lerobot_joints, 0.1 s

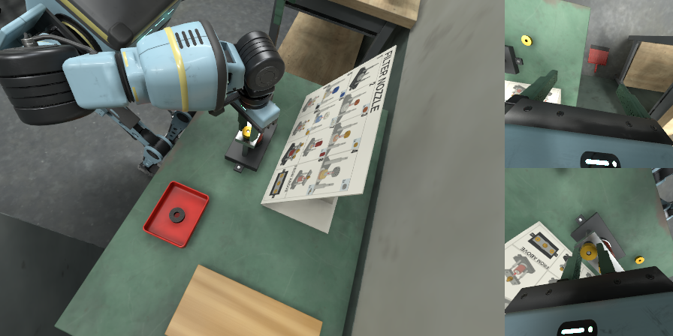R joints 164 29 -120 85 -56 85 159, 565 -183 140, 0 0 -100, -92 38 0, 29. L joints 159 43 -95 100 -63 103 -122, 487 221 197, 0 0 -100, 0 100 0, 110. Torso joints 264. Base. Camera 674 -513 650, -10 43 -90, 90 43 10
{"right_j1.pos": 164.4, "right_j2.pos": 28.8, "right_j3.pos": -119.8, "right_j4.pos": 85.5, "right_j5.pos": -56.0, "right_j6.pos": 85.0, "right_j7.pos": 158.7, "right_grip.pos": 26, "left_j1.pos": 158.7, "left_j2.pos": 43.3, "left_j3.pos": -94.8, "left_j4.pos": 99.5, "left_j5.pos": -63.1, "left_j6.pos": 103.4, "left_j7.pos": -121.5, "left_grip.pos": 100, "t1.pos": 263.5, "forward.pos": 0.0, "left.pos": 0.0, "turn_left.pos": 0.0}

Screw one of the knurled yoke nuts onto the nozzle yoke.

{"right_j1.pos": 160.2, "right_j2.pos": 30.4, "right_j3.pos": -113.2, "right_j4.pos": 85.5, "right_j5.pos": -60.4, "right_j6.pos": 88.5, "right_j7.pos": 149.6, "right_grip.pos": 35, "left_j1.pos": 158.8, "left_j2.pos": 43.2, "left_j3.pos": -94.8, "left_j4.pos": 99.4, "left_j5.pos": -63.1, "left_j6.pos": 103.4, "left_j7.pos": -121.5, "left_grip.pos": 100, "t1.pos": 263.2, "forward.pos": -0.1, "left.pos": -0.1, "turn_left.pos": 0.0}
